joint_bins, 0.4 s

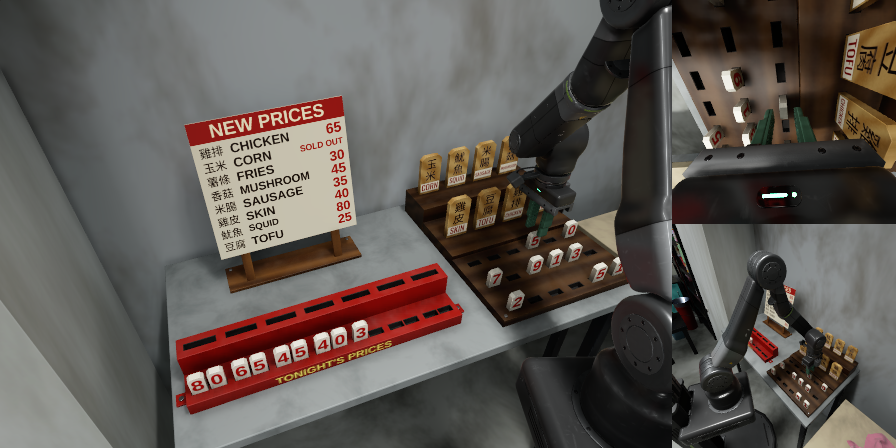R joints -8 41 99 0 40 -103, 505 -4 48, 0 0 -100, 93 36 0, 28. Torso joints 490. Base. Camera -294 399 685, 79 5 -61, 3 -100 -5

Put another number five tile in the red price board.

128 140 129 128 114 128 65 128 128 128 128
